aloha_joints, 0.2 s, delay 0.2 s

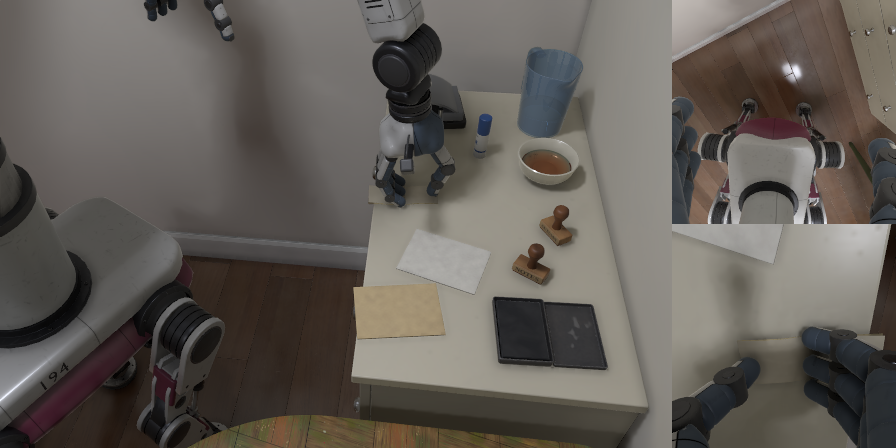R joints 107 8 -21 92 -103 16 -29, 485 -437 19, 6 -9 -99, -53 84 -10, 32, tips 0 -28 146, 23 22 146, 0 22 146, -23 22 146. L joints 112 6 58 101 101 58 -3, 459 -17 194, 0 0 -100, 0 -100 0, 126, tips 0 76 145, 23 -74 147, 0 -74 147, -23 -74 147. Torso joints 193. Camera -167 -784 694, 55 43 -72, 59 -80 -3
[1.962, 0.110, 1.014, 1.766, 1.770, 1.017, -0.048, 1.00, 0.000, 0.076, 0.145, 0.023, -0.074, 0.147, 0.000, -0.074, 0.147, -0.023, -0.074, 0.147, 1.863, 0.140, -0.373, 1.609, -1.803, 0.278, -0.504, 0.25, 0.000, -0.028, 0.146, 0.023, 0.022, 0.146, 0.000, 0.022, 0.146, -0.023, 0.022, 0.146, 0.193]

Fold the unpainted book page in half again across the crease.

[1.964, 0.108, 1.016, 1.764, 1.772, 1.019, -0.049, 1.00, 0.000, 0.076, 0.145, 0.023, -0.074, 0.147, 0.000, -0.074, 0.147, -0.023, -0.074, 0.147, 1.842, 0.138, -0.390, 1.578, -1.814, 0.295, -0.484, 0.40, 0.000, -0.032, 0.145, 0.023, 0.038, 0.147, 0.000, 0.038, 0.147, -0.023, 0.038, 0.147, 0.192]
